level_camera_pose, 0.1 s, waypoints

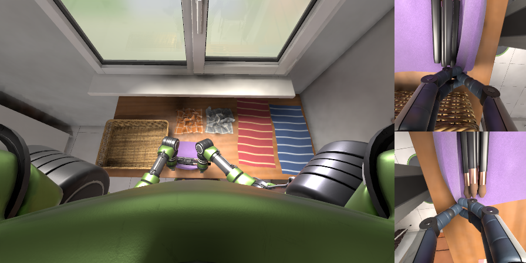R 32 979 136, -1 100 0, 8 0 100, 0, tips 0 -6 146, 12 4 147, -12 4 147. L -147 979 151, 0 100 -1, -8 -1 -100, 0, tips 0 2 145, 12 -5 147, -12 -1 145. Base. Head 0 69. Camera 1027, 0 93 36, 100 0 0
R508745284499600500508500600000t500500500i500500500m500500500 L463745288500600499492499400000t500500500i500500500m500500500 B500500500 E500500

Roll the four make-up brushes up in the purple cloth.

R508745285500600498508502600000t500524486i500481490m500482491 L463745289500600498492498400000t500479488i500519490m500514492 E497499
